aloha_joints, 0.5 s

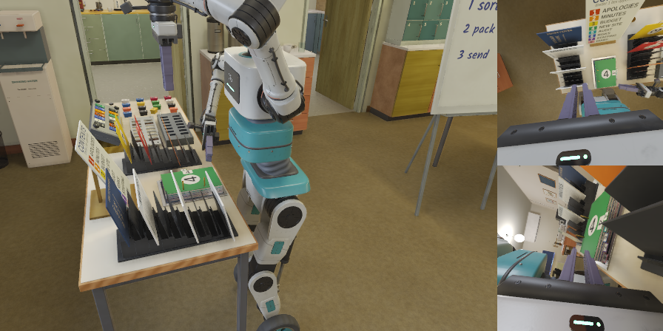R joints -7 82 -61 120 3 39 -78, 205 -133 884, 18 97 -19, 11 -21 -97, 18. L joints 150 31 -111 94 -40 101 -118, 361 146 1267, 0 0 -100, 6 -100 0, 14. Torso joints 399. Base. Camera 425 1107 1540, -26 -83 -49, -96 29 3
[2.611, 0.546, -1.936, 1.647, -0.704, 1.755, -2.065, 0.11, -0.122, 1.431, -1.056, 2.092, 0.050, 0.685, -1.359, 0.14, 0.399, 0.000, 0.000, 0.000]

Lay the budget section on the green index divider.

[2.611, 0.546, -1.936, 1.646, -0.704, 1.755, -2.066, 0.11, 0.250, 1.374, -1.121, 2.294, -0.678, 0.526, -0.697, 0.14, 0.399, 0.000, 0.000, 0.000]
